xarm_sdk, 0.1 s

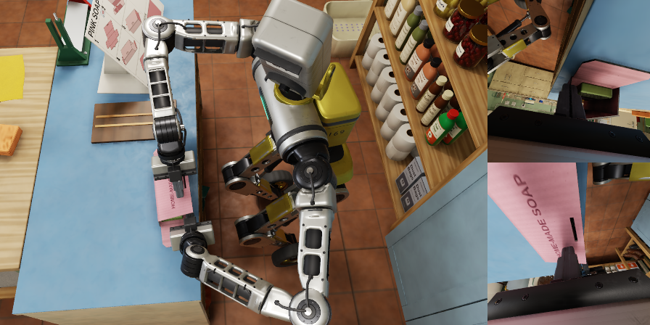R 373 106 87, 2 42 -91, -100 5 0, 0. L 359 163 29, -3 -77 -64, 100 -5 1, 1. Base. Camera 340 567 1121, -14 -44 -89, -97 24 3
right.set_servo_cartesian([373.1, 106.0, 87.2, -180.0, 24.6, -93.0])
right.set_gripper_position(0)
left.set_servo_cartesian([358.6, 163.0, 29.1, 179.5, 50.2, 86.7])
left.set_gripper_position(11)
base.move(0.0, 0.0, 0.0)

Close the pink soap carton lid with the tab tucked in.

right.set_servo_cartesian([370.0, 106.3, 79.1, -180.1, 24.6, -93.0])
left.set_servo_cartesian([358.5, 162.9, 26.3, 179.9, 50.1, 87.2])
left.set_gripper_position(0)
base.move(-0.1, 0.1, 0.0)
